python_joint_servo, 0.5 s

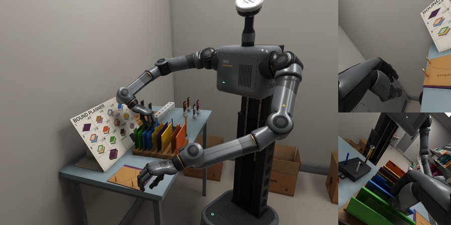R joints 50 70 -69 68 -51 90 56, 484 -307 137, -7 9 -99, -54 84 11, 10, tips 17 34 124, 25 60 125, 6 60 124, -13 40 67. L joints 38 26 -54 63 -10 -11 69, 734 39 78, 42 -28 -86, -81 32 -50, 26, tips 17 -26 124, 25 -68 125, 6 -68 125, -14 -68 121. Torso joints 756. Base. Camera 1095 661 639, -58 -74 -35, -77 63 -5
right.servo_j([0.867, 1.225, -1.201, 1.188, -0.899, 1.569, 0.983])
right.gripper.move(0.010)
right.move_thumb(0.017, 0.034, 0.124)
right.move_index(0.025, 0.060, 0.125)
right.move_middle(0.006, 0.060, 0.124)
right.move_ring(-0.013, 0.040, 0.067)
left.servo_j([0.671, 0.448, -0.943, 1.094, -0.181, -0.200, 1.201])
left.gripper.move(0.026)
left.move_thumb(0.017, -0.026, 0.124)
left.move_index(0.025, -0.068, 0.125)
left.move_middle(0.006, -0.068, 0.125)
left.move_ring(-0.014, -0.068, 0.121)
torso.move(0.756)
base.move(0.000, 0.000, 0.000)

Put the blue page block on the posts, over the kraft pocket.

right.servo_j([0.855, 1.202, -1.209, 1.163, -0.907, 1.556, 0.964])
right.gripper.move(0.000)
right.move_thumb(0.019, 0.052, 0.118)
right.move_index(0.024, 0.047, 0.121)
right.move_middle(0.006, 0.050, 0.121)
right.move_ring(-0.013, 0.040, 0.066)
left.servo_j([0.672, 0.447, -0.944, 1.091, -0.180, -0.199, 1.201])
left.gripper.move(0.025)
left.move_ring(-0.015, -0.068, 0.121)
